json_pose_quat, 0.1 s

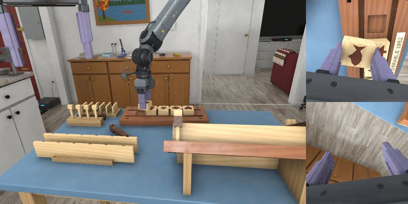R 317 47 1227, 0 0 -100, 0 100 0, 94. L -55 368 937, -1 0 -100, -70 71 1, 53. Base. Camera 680 42 1263, -83 41 -37, 46 89 -5
{"right": {"position": [0.317, 0.047, 1.227], "rotation": [0.000, 0.000, -1.000, 0.000], "gripper": 0.094}, "left": {"position": [-0.055, 0.368, 0.937], "rotation": [0.004, 0.380, -0.925, -0.002], "gripper": 0.053}, "base": [0.000, 0.000, 0.000]}

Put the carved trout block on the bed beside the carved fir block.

{"right": {"position": [0.317, 0.046, 1.227]}, "left": {"position": [-0.101, 0.364, 0.928], "rotation": [0.002, 0.459, -0.889, 0.002], "gripper": 0.043}}
